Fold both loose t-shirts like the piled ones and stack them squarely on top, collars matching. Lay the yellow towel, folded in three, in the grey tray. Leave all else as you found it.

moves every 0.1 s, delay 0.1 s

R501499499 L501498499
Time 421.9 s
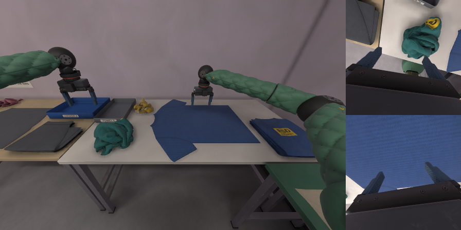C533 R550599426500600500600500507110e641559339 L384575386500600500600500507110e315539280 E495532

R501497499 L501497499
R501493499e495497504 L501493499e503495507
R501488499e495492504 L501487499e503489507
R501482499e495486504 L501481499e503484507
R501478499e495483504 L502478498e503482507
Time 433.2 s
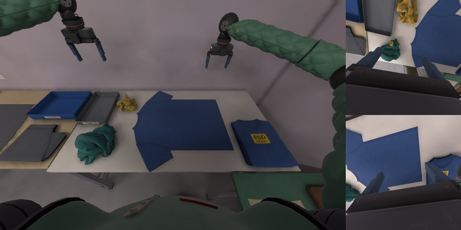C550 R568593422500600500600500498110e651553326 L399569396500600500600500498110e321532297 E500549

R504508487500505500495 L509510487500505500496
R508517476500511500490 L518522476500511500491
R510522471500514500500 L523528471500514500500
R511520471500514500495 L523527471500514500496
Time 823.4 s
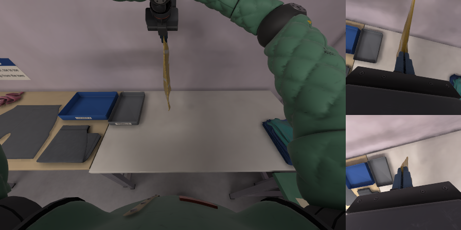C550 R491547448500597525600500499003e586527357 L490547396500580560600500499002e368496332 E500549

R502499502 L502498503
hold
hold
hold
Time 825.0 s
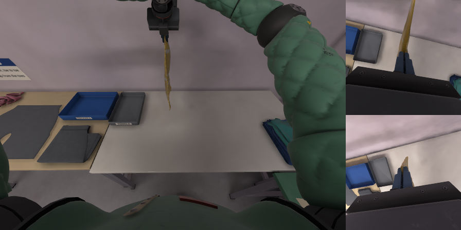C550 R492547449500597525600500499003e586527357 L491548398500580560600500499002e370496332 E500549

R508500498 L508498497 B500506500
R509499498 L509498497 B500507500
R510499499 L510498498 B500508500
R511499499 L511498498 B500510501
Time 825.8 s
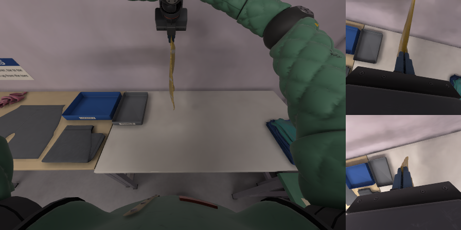C550 R500548449500597525600500499003e593528356 L499548397500580560600500499002e377495336 E500549

R515499498e503503500 L515498497e516500509 B500513500
R515498498e504502499 L516498497e516501510 B500514501
R517498499 L517498497e517503511 B500515501
R517500499 L517498497e517504511 B500515500
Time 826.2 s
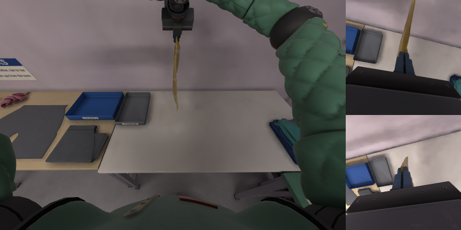C550 R506547449500597525600500499003e598528354 L505548397500580560600500499002e382493338 E500549

R518500499 L517498498e518504511 B500516500
R518499499 L518498498e518504511 B500517501
R517499499 L519499497e519503511 B500517500
R518500499 L519498497e519503510 B500517500
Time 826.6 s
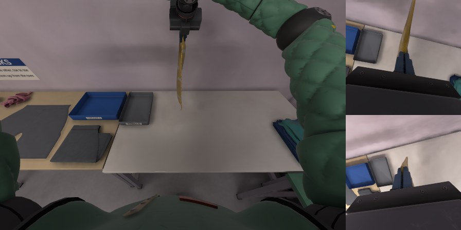C550 R514548449500597525600500499003e604529352 L513548397500580560600500499002e390492340 E500549

R519499498 L519498498e519504510 B500517501
R520499498 L519498497e519504510 B500518501
R519499499 L519499497e520504510 B500518500
R518500499 L518498498e519504510 B499518500
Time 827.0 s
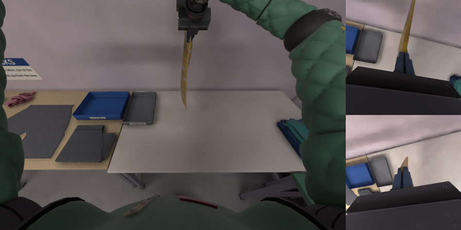C550 R521547449500597525600500499003e609529350 L520548397500580560600500499002e396490343 E500549

R519500499 L519498498e520505510 B499519500
R518498498 L518498497e519505509 B500518501
R518499498 L518499497e520505509 B500518501
R517499499 L518499498e520505509 B500518500
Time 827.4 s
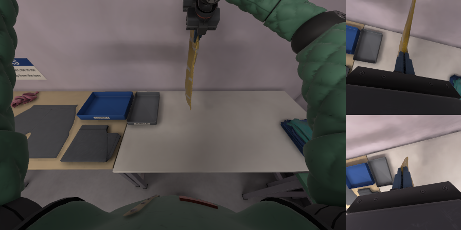C550 R528547449500597525600500499003e614530348 L528548397500580560600500499002e404490345 E500549

R518499499 L518498498e519505508 B500518500
R517499498 L517498497500501500500e519506508 B500517500
R517499498 L517497497e518506508 B500517501
R516498498 L516497497e518506508 B500516501
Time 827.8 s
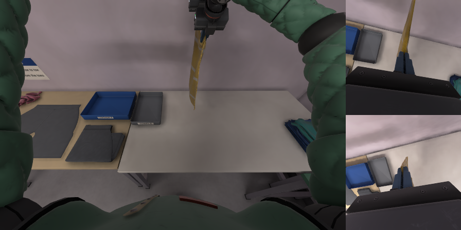C550 R536548449500597525600500499003e619531346 L535548397501580560600501498002e410489346 E500549

R515499499 L515498497e518506507 B500516500
R515499499 L516498497e519506507 B500516500
R514498499 L515498498e518506507 B500515500
R514498499500501500500 L514498498e517507507 B500514501
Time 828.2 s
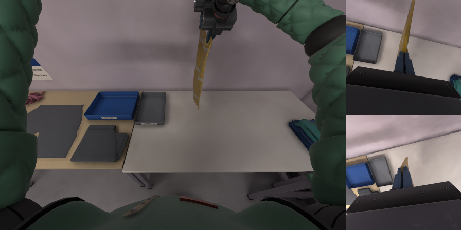C550 R543548449500597525600500499003e624531343 L543548397501580560600501498002e417489347 E500549

R513499498 L513498497e516507506 B500513500
R512499498 L512498497e515507506 B500512500
R512498498 L512498497e515507506 B500512500
R510498499 L511498497e514506505 B500511501
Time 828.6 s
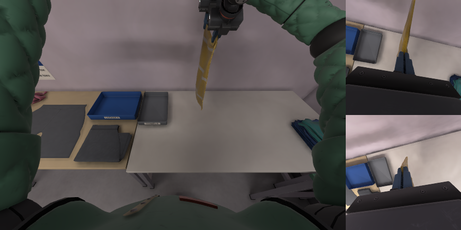C550 R548548448500597525600500498003e626532342 L547548396501580560600501498002e422489348 E500549

R509499499 L510498497 B500510500
R508499499 L508497498 B500510500
R507498498 L508497497 B500509500
R505498498 L507498497 B500507500
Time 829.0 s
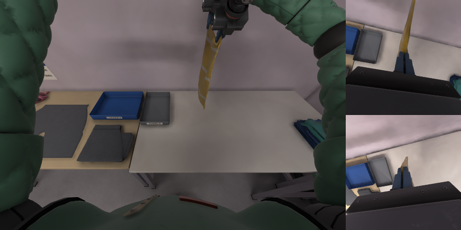C550 R552548448500597525600500498003e628532340 L552548396501580560600501498002e426489348 E500549

R505498498 L506498497 B500506500
R506499499 L505498498 B500505500
R504499499 L503498498 B500504500
L502498497 B500503500
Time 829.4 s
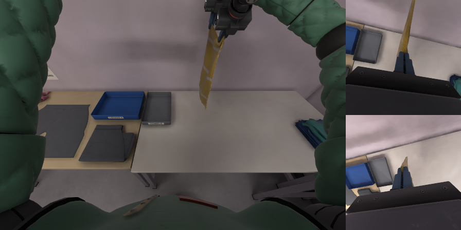C550 R555548448500597525600500498003e629532340 L553548396501580560600501498002e428489349 E500549

R500498498 L501498497 B500502500
hold
hold
hold
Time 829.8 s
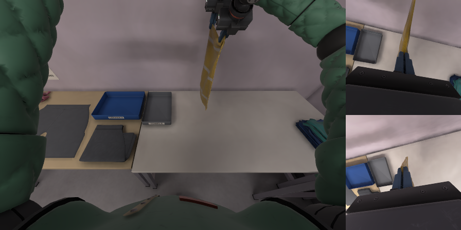C550 R555548448500597525600500498003e630532339 L554548396501580560600501498002e428489349 E500549

L498498498
L498498499
R498498498
hold
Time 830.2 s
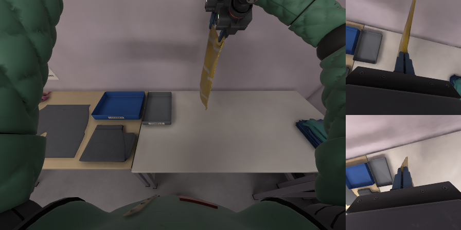C550 R555548448500597525600500498003e630532339 L554548397501580560600501498002e428489349 E500549

hold
hold
hold
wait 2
R494504499 L494505499502500500500
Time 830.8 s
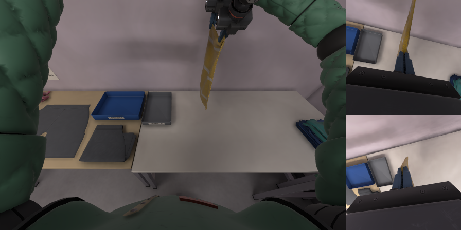C550 R555548448500597525600501498003e630533339 L554548397501580560600501498002e428489349 E500549

R490510500 L490511500503500500500
R487513501 L487513501503500500500
R487512501 L487513502503499500500
R488512500 L488514502504499499500
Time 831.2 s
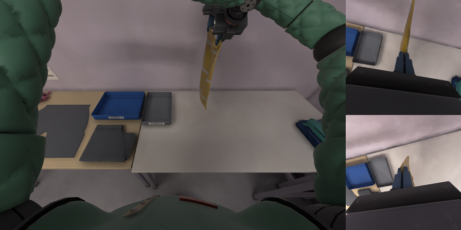C550 R551552449500597525600501498003e628535341 L550552398501577563600501498002e425492350 E500549

R488512499 L489513501504500499500
R488512499 L488512501504500500500e494509504
R488511499 L488513501503500500500e495509504
R488511499 L488513501503500500500e495511505
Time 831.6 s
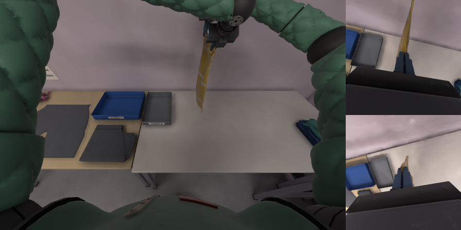C550 R547559449500597525600500498003e626538342 L545560399501574568600500498002e421493350 E500549

R487512500 L488513502503500500500e494512505
R487513500 L487514502504500500500
R488513500 L487514502504500500500
R488512499 L487513501
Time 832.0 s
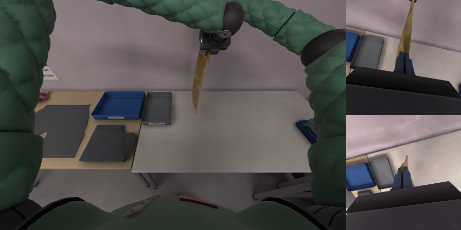C550 R542564450500597525600501498003e624540344 L541565400501570572600500498002e418495351 E500549

R486513499500499499500e486506508 L487514499
R485514498 L486513498
R485513498 L486513498e492512505
R485513498500500500500 L485513498e492511505
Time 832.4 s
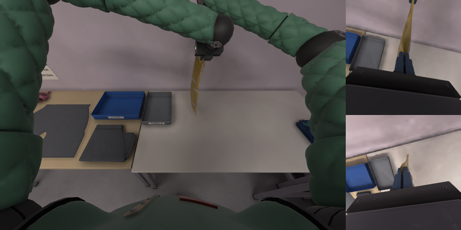C550 R537571450501597525600500498003e622542346 L536572401502570572600500498002e414498351 E500549

R486513499 L486514499e492513505
R486515499 L486515499e491515504
R486514499 L486514499e491514504
R486514498 L486514498e491514504
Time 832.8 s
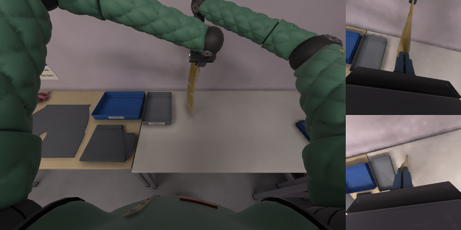C550 R532576450500597525600500498003e619545347 L531578401501570572600500498002e409501352 E500549

R486513498 L486513498e491514504
R485511498 L485511498e490513503
R485508499 L485509498e489511502
R484507499 L484508499e489512502
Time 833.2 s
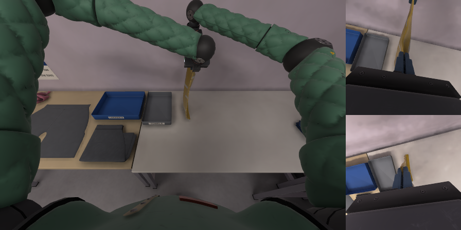C550 R526583450501597525600500498003e616547349 L525584401501570572600500498002e405504352 E500549

R484507498 L485508499e489512502
R484507498 L485508499e489511501
R485508499 L485508498e489511501
R485508499 L485508499e488511501
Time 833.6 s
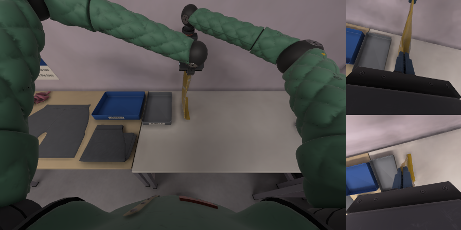C550 R521586450500597525600500498003e612549351 L520588401501570572600500498002e400507351 E500549

R484508498 L485508499e488511501
R485509498 L484508498e488511500
R485508499 L484508498e488511500
R485508499 L485508499e488512500
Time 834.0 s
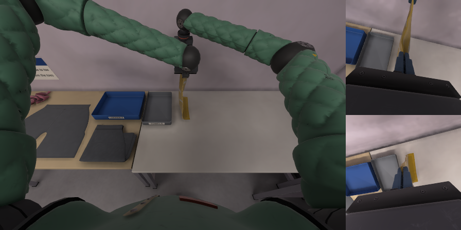C550 R514591450501597525600500498003e608551353 L513592401501570572600500498002e394509351 E500549

R484508499 L485509499e489512500
R484509498 L484509499e488512500
R485508498 L485509498e488511500
R485508498 L485509498e490512500
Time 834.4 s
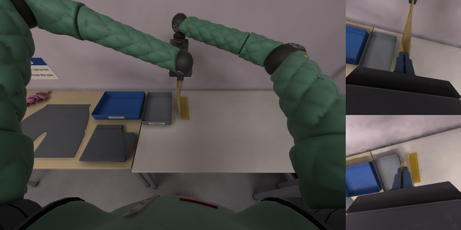C550 R509595451501597525600500498003e604553355 L507596401502570572600500498002e389511350 E500549

R485509499 L485509499e488512499
R484508499 L485509499e488511499
R485509499 L485509498e489511499
R485509498 L485510498e489512499
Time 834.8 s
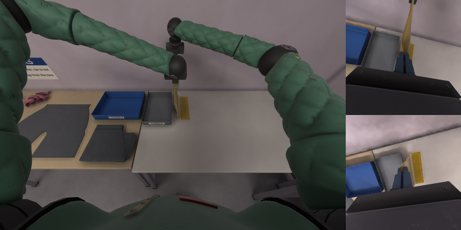C550 R502600451501597525600500498003e599555356 L501601401501570572600500498002e384514348 E500549

R486510498 L486510499e489512499
R487510499 L487510499e490514500
R487510499 L487510499e489511499
R486510498 L487511498
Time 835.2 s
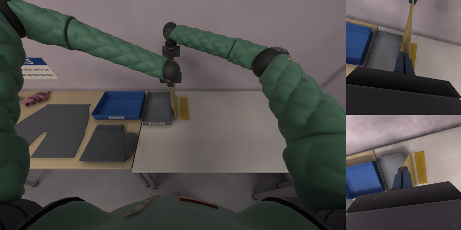C550 R497604451501597525600500498003e595557358 L495605401502570572600500498002e379517347 E500549

R488510498 L488510498
R493506499 L492506499
R498501499
hold
